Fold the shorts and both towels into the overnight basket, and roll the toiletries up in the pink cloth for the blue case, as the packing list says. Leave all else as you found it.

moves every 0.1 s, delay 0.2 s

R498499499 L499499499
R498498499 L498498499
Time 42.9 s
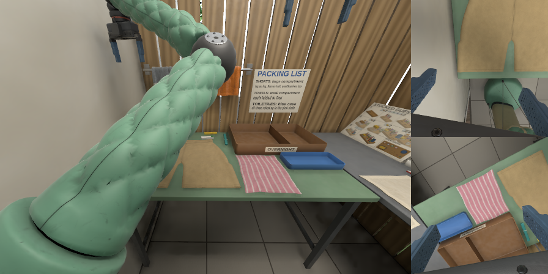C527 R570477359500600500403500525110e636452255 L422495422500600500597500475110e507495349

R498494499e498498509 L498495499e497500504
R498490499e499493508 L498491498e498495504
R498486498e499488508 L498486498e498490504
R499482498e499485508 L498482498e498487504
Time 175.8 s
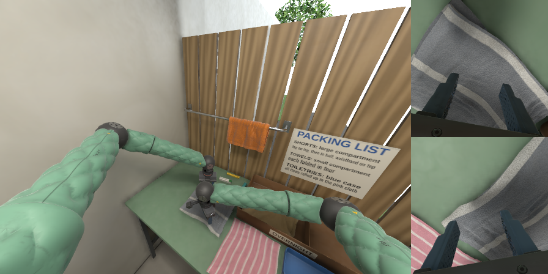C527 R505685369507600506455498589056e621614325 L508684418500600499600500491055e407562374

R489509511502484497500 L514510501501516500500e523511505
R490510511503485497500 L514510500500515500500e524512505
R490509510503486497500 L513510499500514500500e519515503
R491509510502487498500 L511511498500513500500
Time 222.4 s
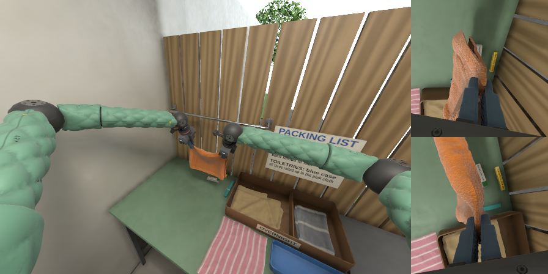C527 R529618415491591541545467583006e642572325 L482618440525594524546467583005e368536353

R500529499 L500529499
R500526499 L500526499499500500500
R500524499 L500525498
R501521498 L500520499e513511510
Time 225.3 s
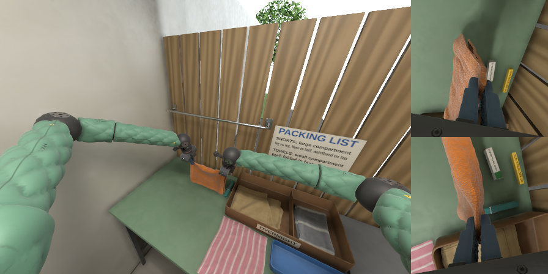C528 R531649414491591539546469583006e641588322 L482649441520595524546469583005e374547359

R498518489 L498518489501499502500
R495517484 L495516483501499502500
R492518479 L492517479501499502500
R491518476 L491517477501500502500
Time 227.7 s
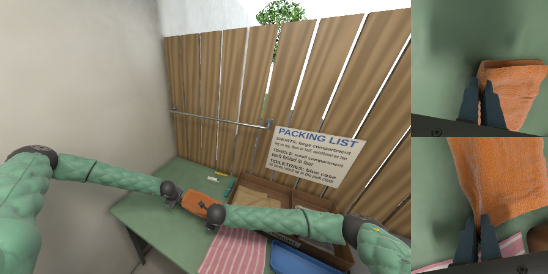C527 R512696372494590544545464582006e634621314 L462696399518593532545464582005e355572345

R498504493 L497504492
R500501497
hold
hold
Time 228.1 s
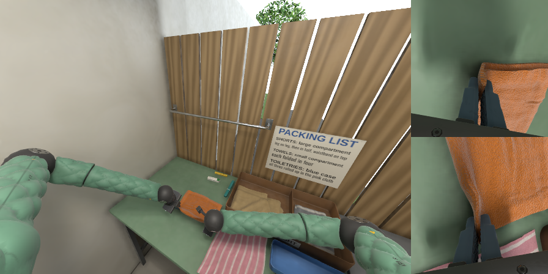C527 R510699368494590544545463581006e633624313 L460699395518593532545463581005e354574343

R500498499500500500524 L501498499501500500525
hold
L500498499
hold
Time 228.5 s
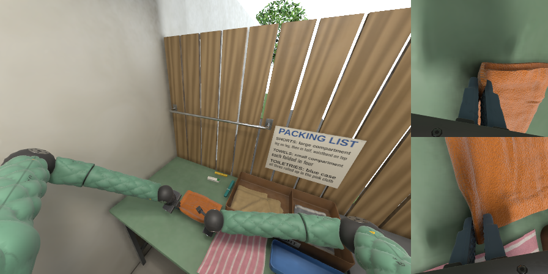C527 R510699368494590544545463581022e632624313 L460699395518593533545462581005e353574343

hold
hold
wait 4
R498499493499500501503 L497499493498500500500
R494500487498500502505 L494500487497500501505
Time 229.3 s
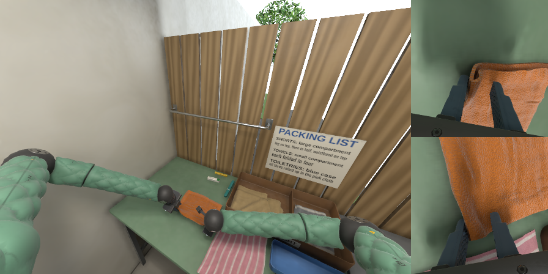C527 R510699368494590544545463581030e632624313 L460699395518593533545462581030e353574343

R493500485497500502500 L493500485496500502500
R493498486496500502504e497500502 L495498485495500502508e500501500
R496492489495500503500 L497492489495500503500
R498486491494500503500 L498486491494500504503
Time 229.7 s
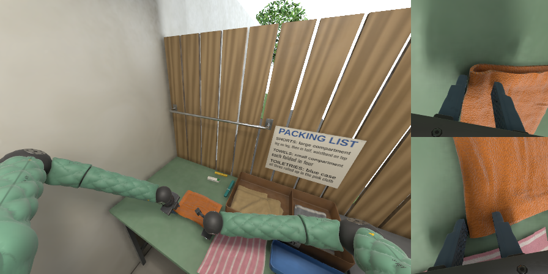C527 R507699364492591541545467583039e632625312 L458699391516594529545467583038e352574341

R501482494494500503500 L500481495494500504500
R503480496494500503504 L502480496494500503500
R505479498495500503500 L503479499495500502500
R506481500496500503500 L504481501496500502503
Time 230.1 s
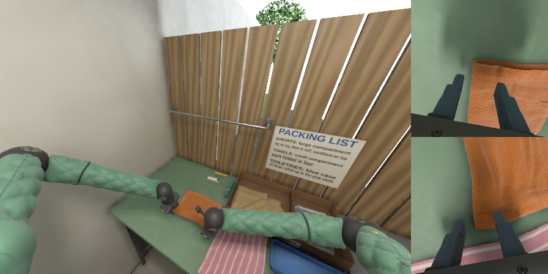C527 R507694361488594533547476585043e634623313 L457694388512597521546476585041e351571341

R507483502497500502500 L505482503497500502500
R509485503497500502500 L506485504497500502500
R509487503497500502500 L506487505497500502500
R508489503498500501503 L505489505497500502500
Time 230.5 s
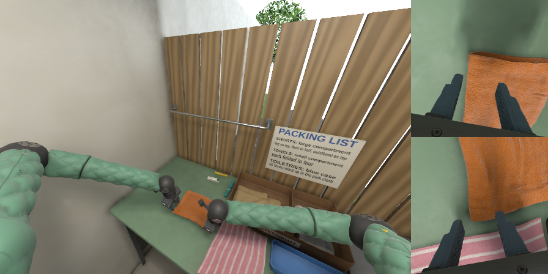C527 R509686361485595528547482586043e637619313 L458686389509598515547483586044e352567342

R505493502 L503493503e510497509
R502497500499500500500 Le506497506
hold
hold
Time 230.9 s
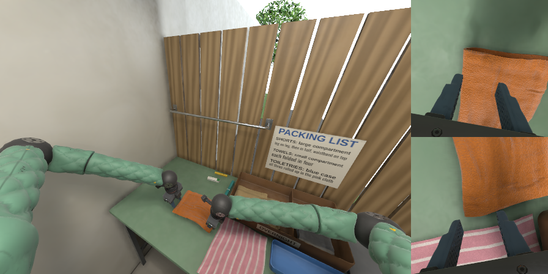C527 R511683363484595525548485587046e640616312 L460683391507599512547486587044e354564345

L501498498
hold
hold
hold
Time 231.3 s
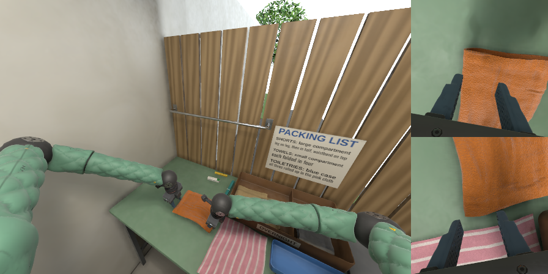C527 R512683363484596524548486587046e640616312 L460683391507599512547486587044e354564345

R498498498499496499500 L504498504500504500500
R496498498498493497500e492491511 L508497509499507501503
R495497498498491496500 L510495512498509501500
R495497499498490495503 L512495512498511501504
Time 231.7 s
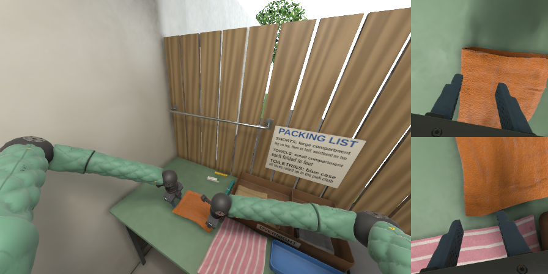C527 R511683363484596523544486589046e640616313 L461683393508599511550487585044e355564345

R494498498497489495500 L512496512498512501500
R493497499497488495500 L513496512498512501500
R493497499496488494500 L513496513498513501500
R493498499496487494503 L515496514497514502503
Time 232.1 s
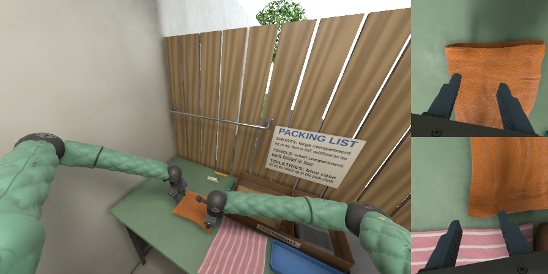C527 R508683362488598517529487595049e636611318 L466682398507600507564490576048e361562350

R492498500496486494500 L515496514497514502500
R492498501496485493500 L516496514497515502500
R492497501496485493500 L516497512497516501500e526502517
R491497501496485493503 L516498511497516501504e527502517
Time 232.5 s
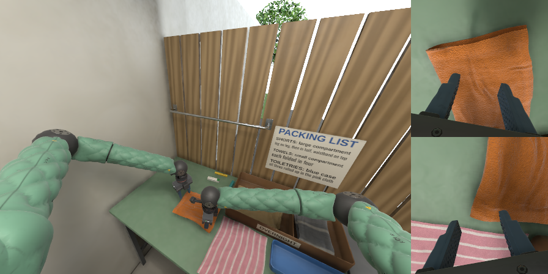C527 R505682363494599509509491599052e629607324 L471681404506600501578495562051e368562356

R491498502495485493500 L515498509498516502500e528503517
R491499504496484492500e472490518 L515498508498517502500e526505515
R491499505499483493500 L515498507498518501500e524506513
R489499507502482495500 L515499506498518500500e523506512
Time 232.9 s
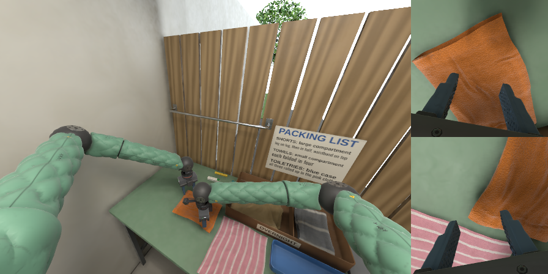C527 R501681364504600502486498599055e620600331 L478680409503600495591499541055e378560362

R489503506503482496500 L514504505498517500500e524510512
R490503508503483496503 L515503505499517500503
R490505509503483496500 L516505504499518500500
R491507510503483496500 L516507502499517500500
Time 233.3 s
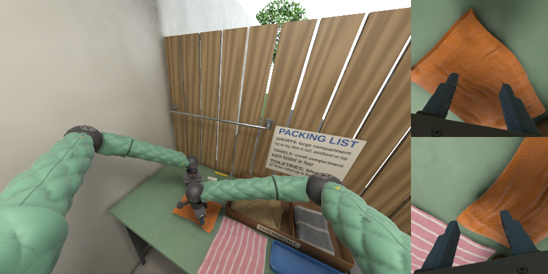C527 R496683367511599507460498592055e611597337 L484682412501600491599500516055e385562366

R489507510503483497500 L516509502499517501500
R490508510503484497500 L515509501499516501500
R490508510503485497500 L514509500499515500500
R491509510503485496500 L513509499499515500500
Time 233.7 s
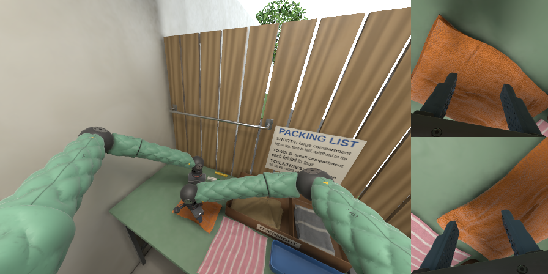C528 R492687372514598513438498579058e603594340 L491686414498599490600501491058e393565369

R491508509503486497500 L512509498499514500500
R492508510503487497503 L512509497499513500500e522511507
R492508509503488497500 L512509497500512500500
R492508509502489498500 L511508498500511500500
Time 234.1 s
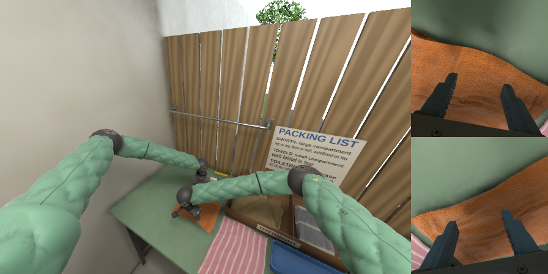C528 R488691376515597520423499564058e596592342 L496691414496599488595500469058e400568372

R493507507502490498500 L509508497499510500500
R494506506502491498500 L507507496499509500500
R497503504501495499500 L504503497
L502500498
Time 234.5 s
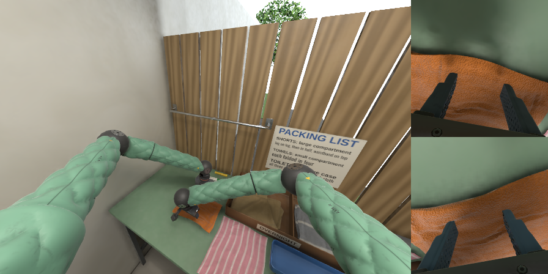C528 R484695380515595526414500550061e590591344 L500695413494599488589500455058e406570373

hold
hold
R501505499 L501505498
R501512499 L501512498
R502516499 L501515498500501501500
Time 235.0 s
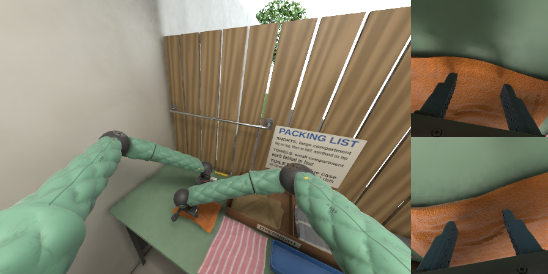C528 R484695381515595527412500548061e589591344 L501695413494599488588499452058e407571374

R502513500501500500500 L501513498
R501507500 L501508498
R500502499501500500497
R500501499500500500496 L500499499
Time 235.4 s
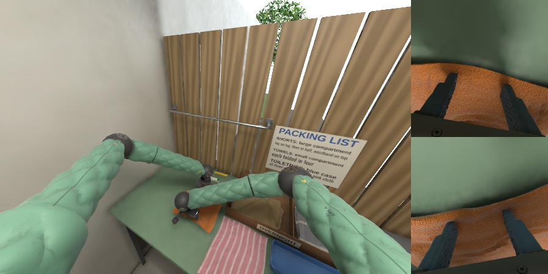C528 R484702382515595527412500548061e588595343 L501701412493599488587500451058e410575374

R500501499500500501509
hold
hold
hold
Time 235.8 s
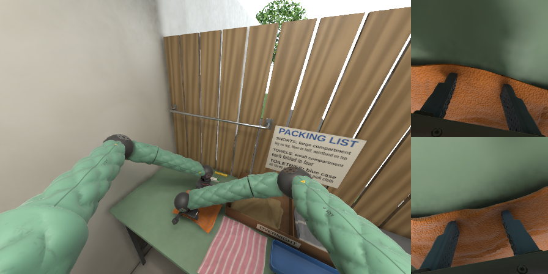C527 R484702382515595527412500548058e587595344 L501702413493599488587500451058e410576374

hold
L500500499
hold
L501501499
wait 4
R501501499500500500493 L500500498501500500494
hold
L500501499
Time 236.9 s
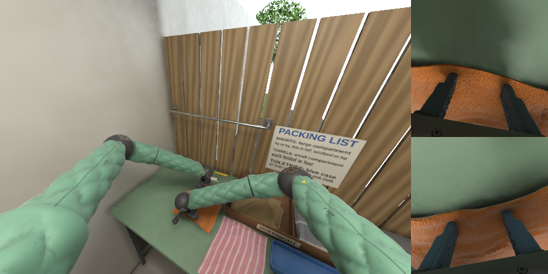C527 R484702382515595527412500548059e588595344 L501702413493599488587500451058e410576375

R501501499500500500504
hold
hold
R501500499500500500492 L500501499500500500493
R501501499
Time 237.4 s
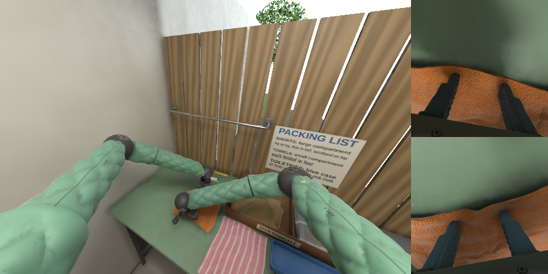C527 R484702382515595527412500548053e587595344 L501703413493599488587500451052e410576375

hold
hold
hold
hold
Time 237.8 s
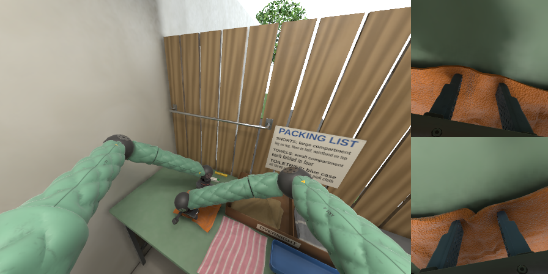C527 R484702382515595527412500548046e587595344 L501703413493599488587500452045e410576374

R501501499500500500493 L501501498500500500493
hold
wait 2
R501501499500500500493 L500500498500500500493
hold
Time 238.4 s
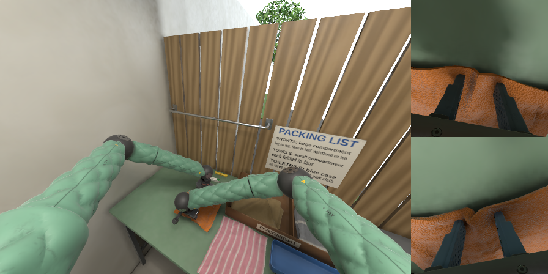C527 R484702382515595527412500548039e587595344 L501703413493599488587500452039e410576374

L500501499
hold
R501501499500500500492 L500501498500500500493
hold
hold
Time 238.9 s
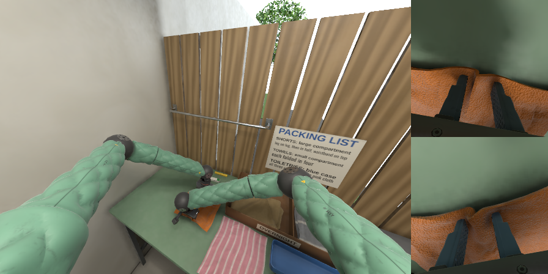C527 R484702382515595527412500548033e587595344 L501702413493599488587500452032e410576374

hold
R501501498500500500493 L501501498501500501492
hold
L501501498500500500500
hold
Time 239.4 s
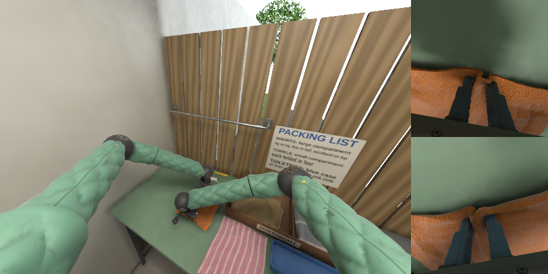C527 R484702382515595527412500548019e587595344 L501703413493599488587500452019e410576374

R500501499500501501492 L500501498500500500493
hold
R501501499500500500500
hold
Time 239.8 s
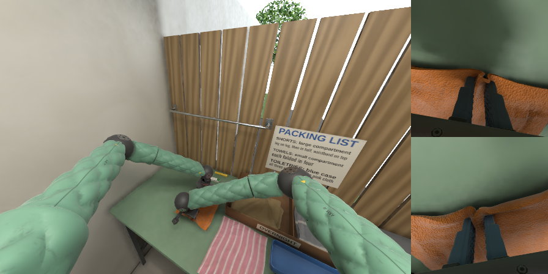C527 R484702382515595527412500548014e588595344 L501702413493599488587500452014e410576374

R501501499500500500493 L500501499500500500493
R501501499500500500493 L500501499500500500493
R501501498500500500495 L500502498500500500495
R501501498500500500495
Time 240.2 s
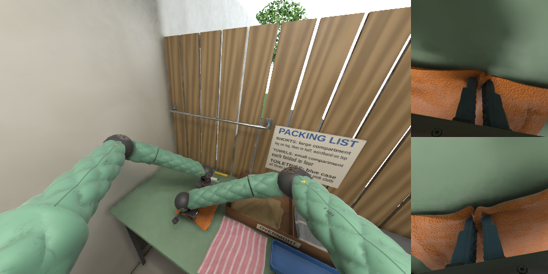C527 R484702382515595527412500548009e587595344 L501702413493599488587500452008e410576375

R501501498500500500495 L500501498
hold
hold
hold
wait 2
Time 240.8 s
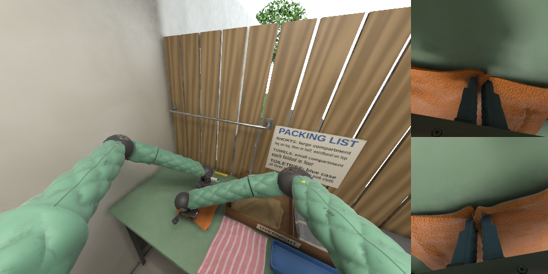C527 R484702382515595527412500548008e587595344 L501702413493599488587500451007e410576374

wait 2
R501493498 L499493499
R501485498 L499484499
R500478498 L500477500
R500474498 L500473499
R500470497 L501469499
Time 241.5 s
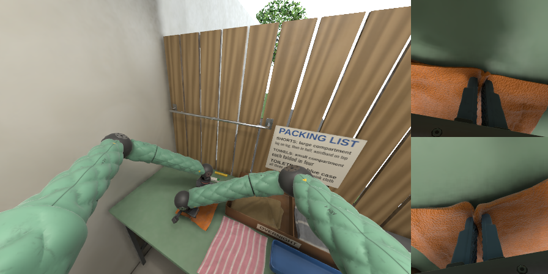C528 R484698382515595527412500548008e588593344 L501698412493599488587500452007e409574374

R500469497 L501468499
R501468499 L501467499e500486501
R501467498 L501466501500499500500
R502463499 L503463501
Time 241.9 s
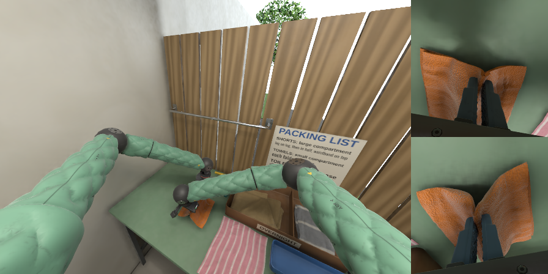C527 R484686381515595527412500548008e590586345 L501686412493599488587500451007e405568373

R503461498 L504461500
R506460498 L507459499
R508461498 L509459499
R510463498 L511463498e510485503
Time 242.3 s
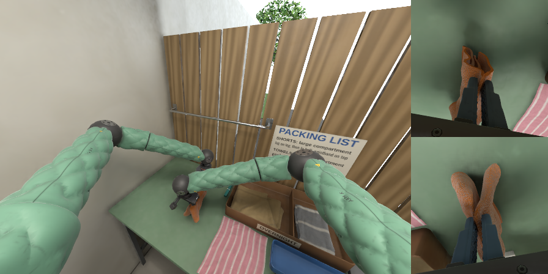C528 R485671381515595527412500548008e593577346 L502671413493599488588500452007e402559373

R512467497 L513467498e510489503
R516472497 L516470498e513492504
R519475496 L519475496
R523478494 L524477495
